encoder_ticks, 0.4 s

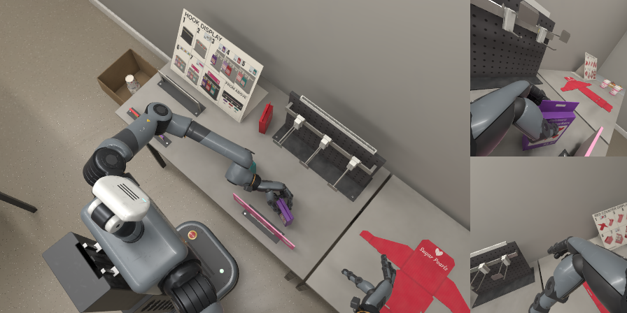R joints -15 54 40 94 -83 68 -161, 480 -473 360, 32 71 -63, 91 -42 -2, 96, tips 17 -13 122, 29 106 123, 6 107 125, -18 107 121. L joints 51 34 -78 86 -143 6 -85, 475 -159 95, -20 -83 -52, -97 23 1, 23, tips 16 -25 124, 25 -65 125, 6 -64 125, -13 -40 65. Torso joints 695. Base. Camera 176 -340 1584, 19 29 -94, 76 -65 -5
1873,2666,2507,3120,1099,2822,217,96,17,-13,122,29,106,123,6,107,125,-18,107,121,2629,2435,1155,3024,420,2118,1077,23,16,-25,124,25,-65,125,6,-64,125,-13,-40,65,695,0,0,2048

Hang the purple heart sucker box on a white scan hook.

1873,2666,2507,3120,1099,2822,217,96,17,-13,122,29,106,124,6,107,125,-18,107,121,2663,2469,1158,3070,453,2165,1082,7,19,-50,116,24,-53,121,6,-52,120,-13,-40,61,695,0,0,2048
